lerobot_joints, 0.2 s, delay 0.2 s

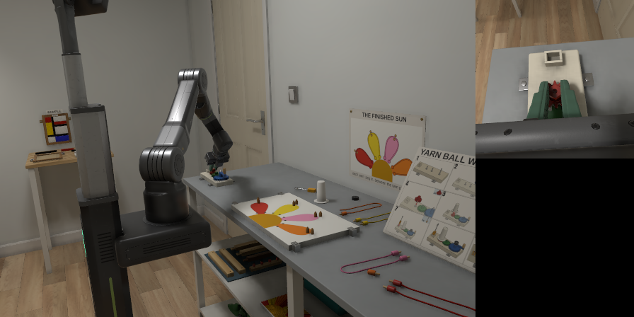R joints -51 60 64 57 31 97, 454 595 57, 0 70 -72, 100 0 0, 15. Torso joints 472. Base. Camera -235 -1289 551, 39 89 -22, 91 -41 -6
{"j1.pos": -51.4, "j2.pos": 60.5, "j3.pos": 63.9, "j4.pos": 57.2, "j5.pos": 31.5, "j6.pos": 97.1, "grip.pos": 14, "t1.pos": 472.4, "forward.pos": 0.0, "left.pos": 0.0, "turn_left.pos": 0.0}

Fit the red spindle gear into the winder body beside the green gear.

{"j1.pos": -51.2, "j2.pos": 60.7, "j3.pos": 63.8, "j4.pos": 57.4, "j5.pos": 31.5, "j6.pos": 96.7, "grip.pos": 31, "t1.pos": 472.4, "forward.pos": 0.0, "left.pos": 0.0, "turn_left.pos": 0.0}
